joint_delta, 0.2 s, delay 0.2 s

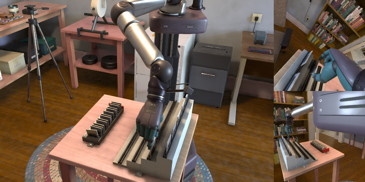R joints 41 98 73 67 53 -49 -115, 728 -101 126, 0 0 -100, 94 -33 0, 33, tips 15 14 124, 15 80 126, 6 44 74, -10 40 66, -21 39 60. Torso joints 879. Base. Camera 1408 -150 720, -86 -1 -51, -2 100 2

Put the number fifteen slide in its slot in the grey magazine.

R499513503493488503499481t500505500i500495500m499500500r500500500l500500500
